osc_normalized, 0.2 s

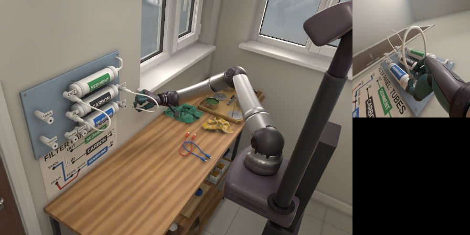R 682 -10 331, 57 72 -40, -3 50 87, 3, tips 18 33 106, 18 58 108, 7 45 63, -10 42 56, -22 41 52. Camera -39 939 1108, 38 -73 -57, -85 -51 9

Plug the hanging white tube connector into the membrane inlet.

[0.032, 0.052, -0.028, 0.010, -0.009, 0.014, 1.00, 0.000, 0.000, 0.000, 0.000, 0.000, 0.000, 0.000, 0.000, 0.000, 0.000, 0.000, 0.000, 0.000, 0.000, 0.000]
